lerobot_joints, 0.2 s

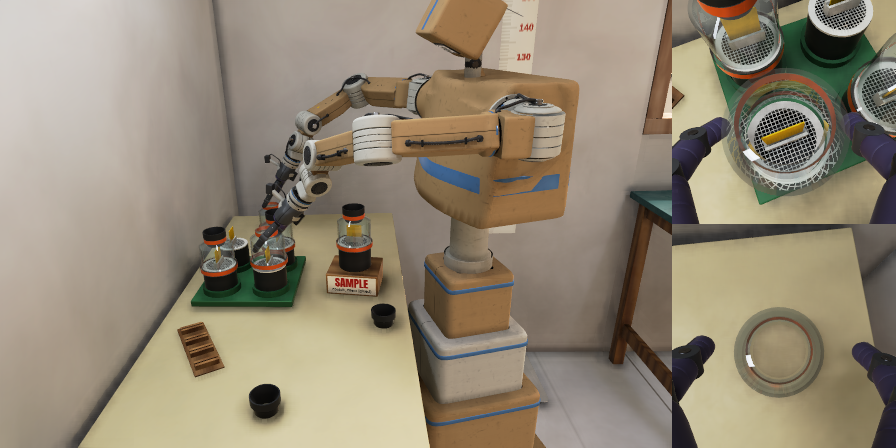R joints 97 68 -124 84 -37 -16 -142, 480 -577 876, 48 -22 -85, -41 -91 0, 106, tips 0 -61 146, 0 61 147. L joints 92 -9 -111 68 -40 -18 -140, 526 -91 923, 52 -37 -77, -58 -81 0, 84, tips 0 51 146, 0 -49 147. Torso joints 521. Base. Camera 566 1092 1431, -17 -91 -37, -98 20 -4
{"right_j1.pos": 97.0, "right_j2.pos": 68.2, "right_j3.pos": -123.7, "right_j4.pos": 84.4, "right_j5.pos": -37.5, "right_j6.pos": -16.1, "right_j7.pos": -141.9, "right_grip.pos": 84, "right_thumb_x.pos": 0.0, "right_thumb_y.pos": -61.3, "right_thumb_z.pos": 146.3, "right_index_x.pos": 0.0, "right_index_y.pos": 60.8, "right_index_z.pos": 146.7, "left_j1.pos": 91.7, "left_j2.pos": -9.1, "left_j3.pos": -111.0, "left_j4.pos": 67.6, "left_j5.pos": -40.5, "left_j6.pos": -18.5, "left_j7.pos": -140.4, "left_grip.pos": 67, "left_thumb_x.pos": 0.0, "left_thumb_y.pos": 51.5, "left_thumb_z.pos": 146.0, "left_index_x.pos": 0.0, "left_index_y.pos": -49.2, "left_index_z.pos": 146.7, "t1.pos": 520.5, "forward.pos": 0.0, "left.pos": 0.0, "turn_left.pos": 0.0}

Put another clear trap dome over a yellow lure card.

{"right_j1.pos": 97.1, "right_j2.pos": 68.0, "right_j3.pos": -123.6, "right_j4.pos": 84.6, "right_j5.pos": -37.8, "right_j6.pos": -16.3, "right_j7.pos": -141.6, "right_grip.pos": 84, "right_thumb_x.pos": 0.0, "right_thumb_y.pos": -60.8, "right_thumb_z.pos": 146.1, "right_index_x.pos": 0.0, "right_index_y.pos": 60.5, "right_index_z.pos": 146.5, "left_j1.pos": 91.7, "left_j2.pos": -8.9, "left_j3.pos": -111.1, "left_j4.pos": 67.8, "left_j5.pos": -40.4, "left_j6.pos": -18.4, "left_j7.pos": -140.5, "left_grip.pos": 55, "left_thumb_x.pos": 0.0, "left_thumb_y.pos": 32.8, "left_thumb_z.pos": 145.2, "left_index_x.pos": 0.0, "left_index_y.pos": -22.3, "left_index_z.pos": 143.8, "t1.pos": 520.6, "forward.pos": 0.0, "left.pos": 0.0, "turn_left.pos": 0.0}
